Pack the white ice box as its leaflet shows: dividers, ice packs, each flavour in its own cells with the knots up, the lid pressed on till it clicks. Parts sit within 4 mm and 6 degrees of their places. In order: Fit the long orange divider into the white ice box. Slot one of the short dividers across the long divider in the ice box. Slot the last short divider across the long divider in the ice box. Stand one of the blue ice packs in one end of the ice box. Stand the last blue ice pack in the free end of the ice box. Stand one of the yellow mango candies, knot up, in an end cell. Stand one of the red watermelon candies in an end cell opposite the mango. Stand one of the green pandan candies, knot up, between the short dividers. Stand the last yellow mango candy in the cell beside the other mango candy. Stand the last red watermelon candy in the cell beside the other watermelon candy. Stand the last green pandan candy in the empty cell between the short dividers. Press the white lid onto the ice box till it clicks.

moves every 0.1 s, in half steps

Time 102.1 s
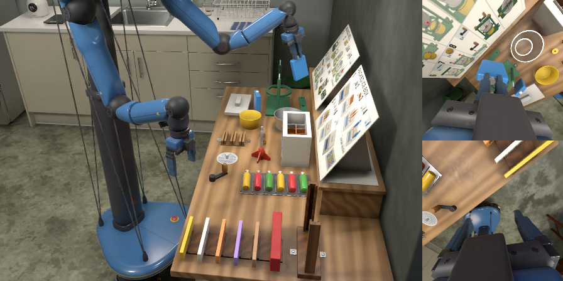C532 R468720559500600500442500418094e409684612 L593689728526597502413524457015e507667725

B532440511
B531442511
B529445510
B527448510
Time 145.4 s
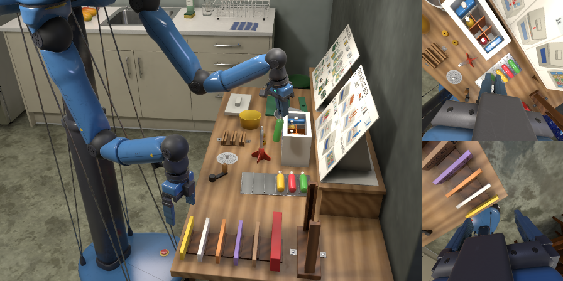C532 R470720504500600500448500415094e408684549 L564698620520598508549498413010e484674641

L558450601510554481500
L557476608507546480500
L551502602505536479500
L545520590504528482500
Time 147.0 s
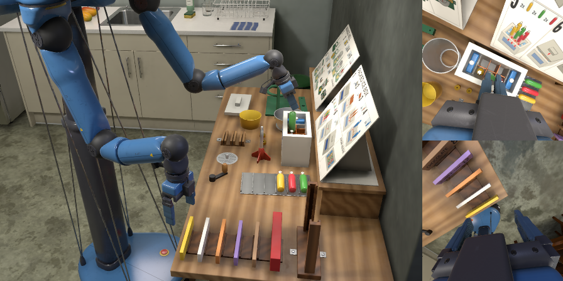C532 R470720504500600500448500415094e408684549 L579713650542591502511498401011e478680656

L502572499499500503500
L504572498500500504500
L503560501500500504500
L502548499
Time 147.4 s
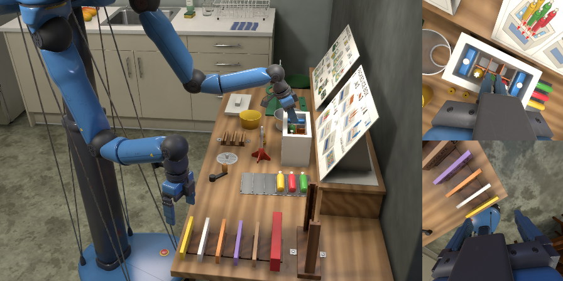C532 R470720504500600500448500415094e408684549 L580728650539592502511498401011e478680656

L500534500
L498524501500500500510
L498514501500500500506
hold
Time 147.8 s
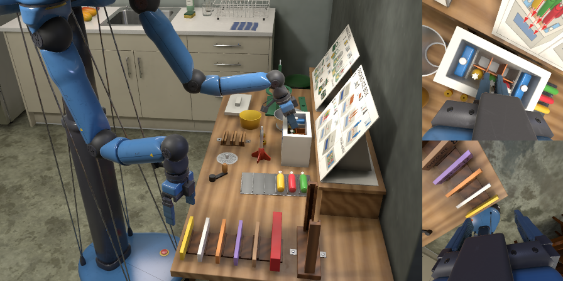C532 R470720504500600500448500415094e408684549 L580733650539592502511498401021e478680656

hold
hold
hold
hold
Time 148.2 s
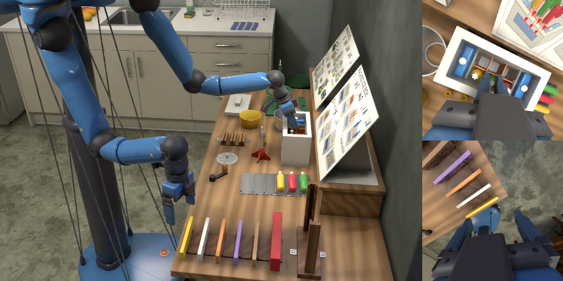C532 R470720504500600500448500415094e408684549 L580733650539592502511498401017e478681656

hold
hold
hold
hold
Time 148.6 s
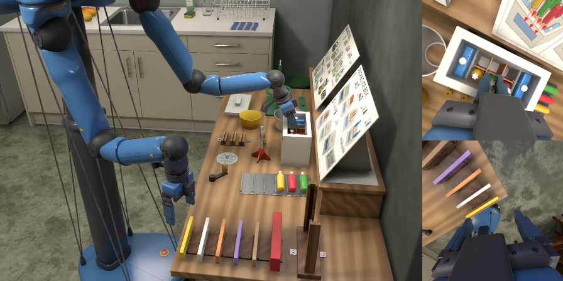C532 R470720504500600500448500415094e408684549 L580732650539592502511498401017e478681656

hold
hold
L500482500
L500464496500496500500
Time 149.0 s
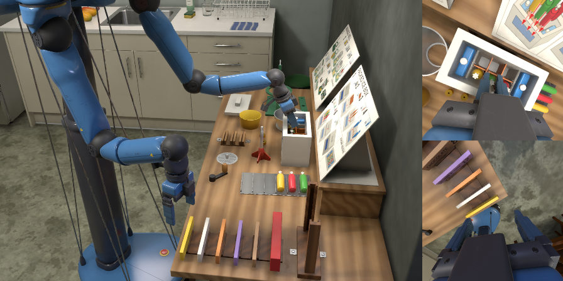C532 R470720504500600500448500415094e408684549 L580730650539592502511498401017e478680656

L495446482497482504500
L489440463490466508500
L478452430480440513500
L465474398472418520500
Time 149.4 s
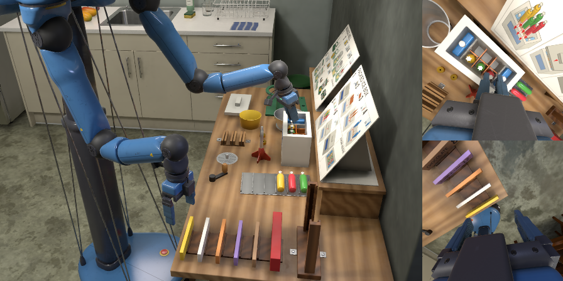C532 R470719504500600500448500415094e408684549 L576719638530595504545489411017e481679652

L457498384472408524500
L453518382473406526500
L454534391478410526500
L457544409484420525500
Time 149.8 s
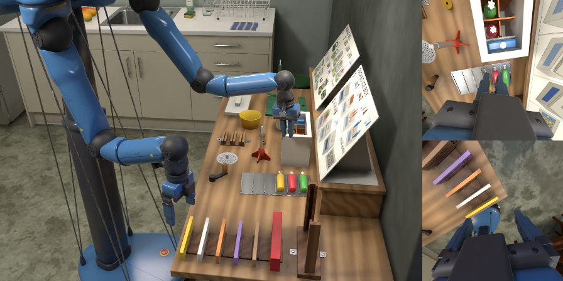C532 R470720504500600500448500415094e408684549 L566724613509600501593492463017e486674642

L466536439492440518500
L478522464495462512500
L490510482497482506500
L498502496
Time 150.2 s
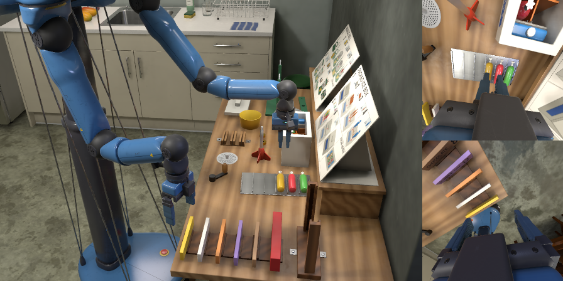C532 R470720504500600500448500415094e408684549 L562729606501600499599499487017e488671638

hold
hold
R500500500 L500500500
R500508500e500510500 L500510500e500510500
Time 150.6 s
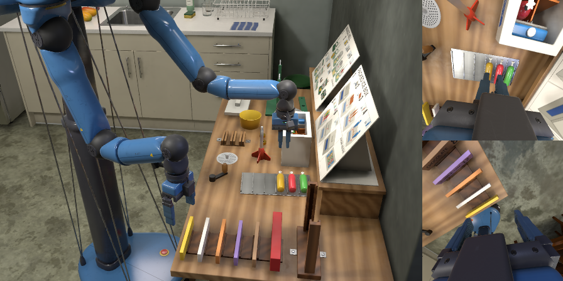C532 R470720504500600500448500415094e408684549 L562729606501600499599499487017e488671638

R500524500e500524500 L500524500e500526500
R500538500e498538501 L500538500e500538500
R500548500e498542501 L500548500e500542500
R500552500e496542502 L500552500e500542500
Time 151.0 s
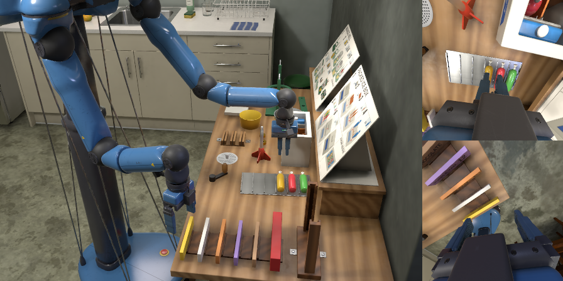C532 R470729504500600500448500415094e408691549 L562739606501600499599499487017e488678638

R498544501e498540501 L500544500e500540500
R498536501e500540500 L500536500e500540500
R500536500e502540499 L500534500e500542500
R500530500e504540498 L498530501e500542500
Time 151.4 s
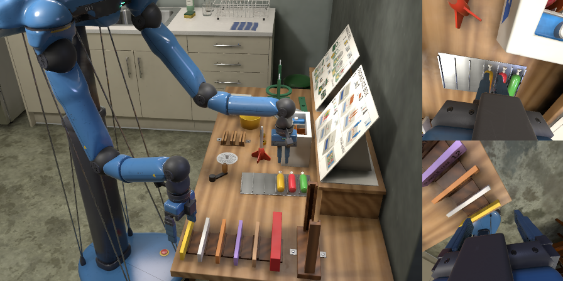C532 R470738504500600500448500415094e408700549 L562747606501600499599499487017e488687638

R500518500e504528498 L500518500e500530500
R500504500
hold
hold
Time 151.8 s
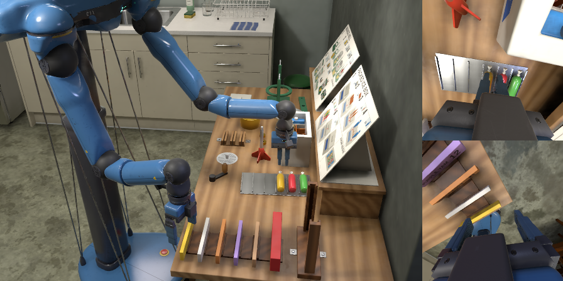C532 R470739504500600500448500415094e408704549 L563749606501600499599499487017e488691638

hold
L498500501
L493502499503504501500
L488506500503506501500
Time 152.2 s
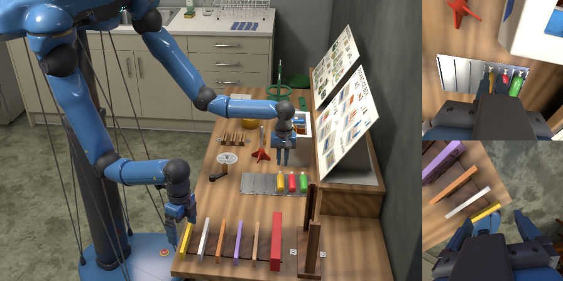C532 R470739504500600500448500415094e408704549 L561749606501600500599499485017e488691638

L491510509501500502500
L497512520501494502500
L500508516
L499504507500498500500
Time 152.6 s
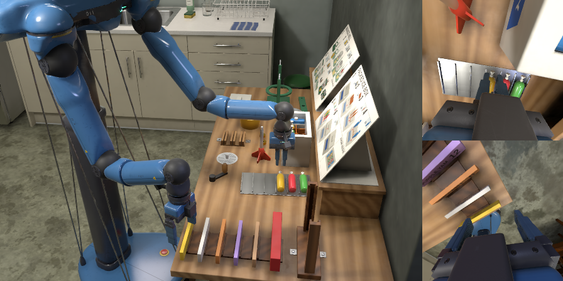C532 R470739504500600500448500415094e408704549 L561751609500600501599500487017e487692639

hold
hold
L499508498
L497520499498500501500
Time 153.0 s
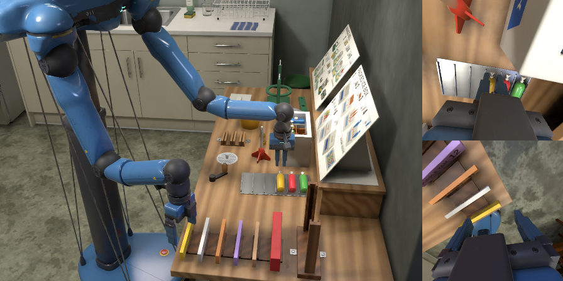C532 R470740504500600500448500415094e408704549 L561753609500600500599500488017e487692639

L497534499
L500542500
L500536500
L500526500
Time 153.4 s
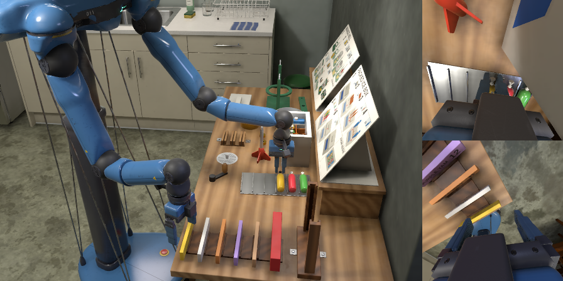C532 R470739504500600500448500415094e408704549 L560761609499600500599500488017e487692639

L499514498
L499504498
L500500500
hold
L500500500500498500497
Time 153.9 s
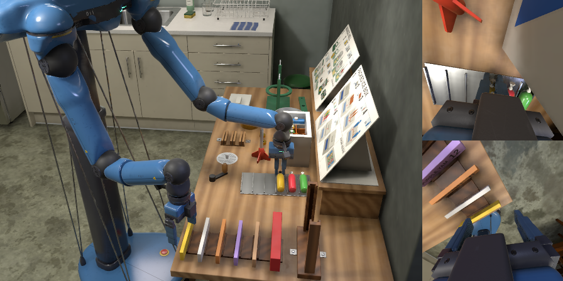C532 R470739504500600500448500415094e408704549 L560762609500600500599500488017e488692639

L500500500500498500496
hold
L500498500500500500497
hold
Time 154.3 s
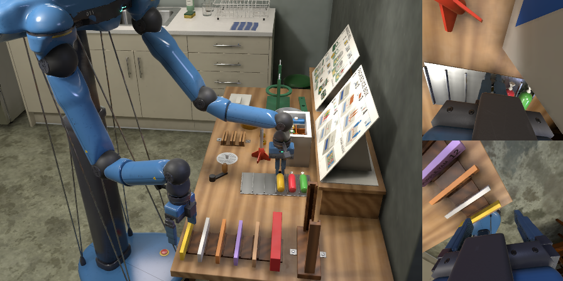C532 R470740504500600500448500415094e408704549 L560762609500600500599500488011e488692639

hold
L500498500
L500488500
L498474496500500500496
L497454490500500500509
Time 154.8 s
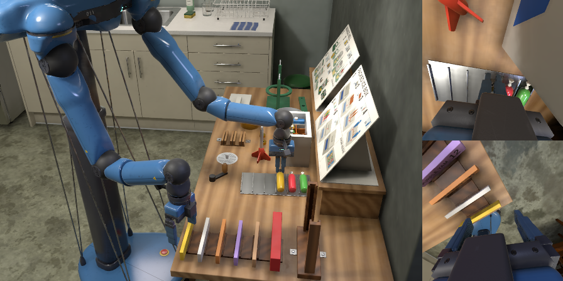C532 R470740504500600500448500415094e408704549 L560758608500600500599500488011e487692639

L497438481
L494434469
L495438457
L494444448
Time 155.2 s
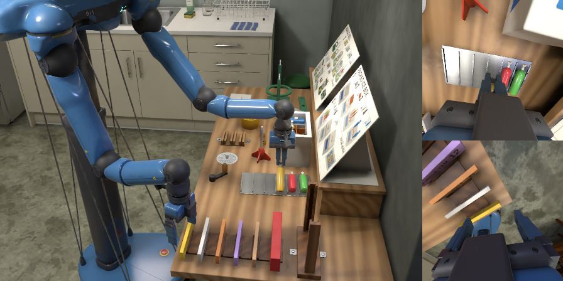C532 R470739504500600500448500415094e408704549 L560744600500600500599500488012e488691636

L493454447
L495470457
L496484472
L498494488
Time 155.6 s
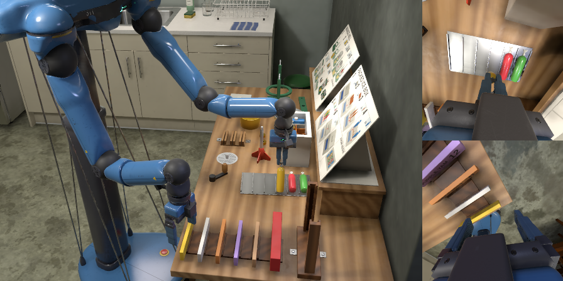C532 R470740504500600500448500415094e408704549 L559738592500600500599500488012e489688631

hold
hold
hold
L500500500500500500490
L500496500
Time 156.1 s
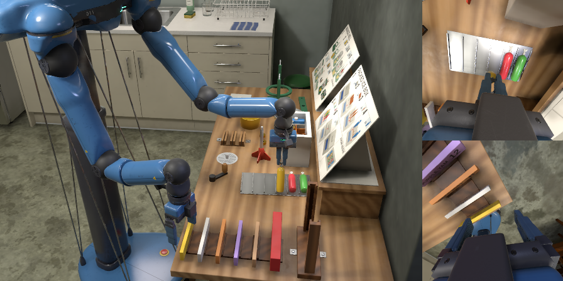C532 R470739504500600500448500415094e408704549 L558738592500600500599500488011e489687631

L500484500
L503466501500504500500
L509442509502524499500
L522422520505548497500
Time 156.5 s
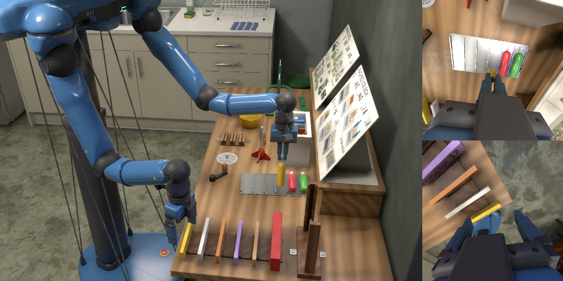C532 R470740504500600500448500415094e408704549 L559731593500600500598500481010e490686630

L542412531511572494500
L560410542514588492500
L570410553512592489500
L574412560510588485500
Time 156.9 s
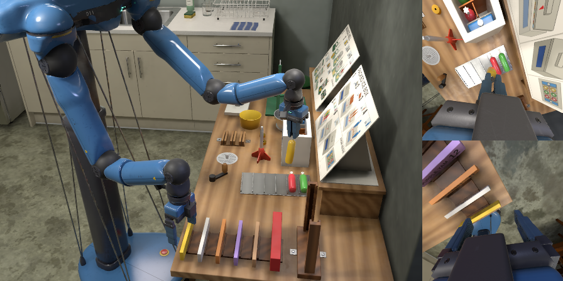C532 R470740504500600500448500415094e408704549 L572711601509599506568499427010e498679631

L569414572509578484500
L561422585508566482500
L545442603506550483500
L532464617505534484500
